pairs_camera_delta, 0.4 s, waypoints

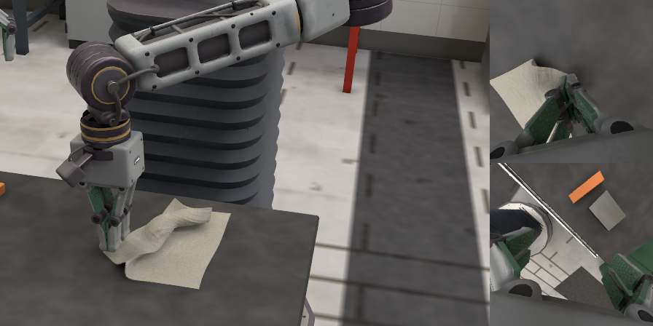R -423 -160 1235, -6 88 47, -95 10 -30, 112. L -180 96 1124, 0 89 46, -96 -12 24, 0. Camera 650, 6 -88 -47

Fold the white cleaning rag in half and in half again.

R: position x=+0 y=-1 z=+0 | L: position x=+13 y=-29 z=-9 rotation rx=-0.3 ry=+12.0 rz=+8.2 grip=+52
